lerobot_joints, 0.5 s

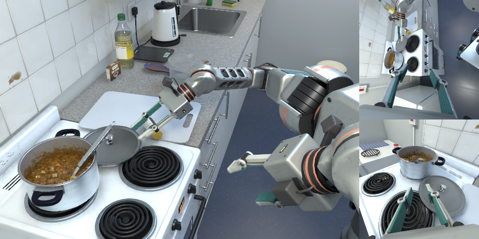R joints 130 122 -118 133 -134 61 -13, 474 -568 135, 85 -2 -52, 12 -97 23, 40. L joints 94 20 -52 107 -110 100 -93, 436 -57 344, 5 -69 -72, -42 64 -64, 68. Torso joints 289. Camera 756 296 807, -36 -74 -57, -90 44 0
{"right_j1.pos": 130.5, "right_j2.pos": 122.3, "right_j3.pos": -118.0, "right_j4.pos": 133.1, "right_j5.pos": -133.9, "right_j6.pos": 60.5, "right_j7.pos": -13.0, "right_grip.pos": 28, "left_j1.pos": 93.7, "left_j2.pos": 20.0, "left_j3.pos": -51.6, "left_j4.pos": 106.6, "left_j5.pos": -109.8, "left_j6.pos": 99.8, "left_j7.pos": -93.4, "left_grip.pos": 48, "t1.pos": 288.6}

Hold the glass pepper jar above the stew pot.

{"right_j1.pos": 116.0, "right_j2.pos": 112.3, "right_j3.pos": -101.7, "right_j4.pos": 131.3, "right_j5.pos": -137.9, "right_j6.pos": 82.5, "right_j7.pos": -39.9, "right_grip.pos": 47, "left_j1.pos": 93.8, "left_j2.pos": 20.0, "left_j3.pos": -51.6, "left_j4.pos": 106.6, "left_j5.pos": -109.7, "left_j6.pos": 99.9, "left_j7.pos": -93.5, "left_grip.pos": 48, "t1.pos": 288.2}
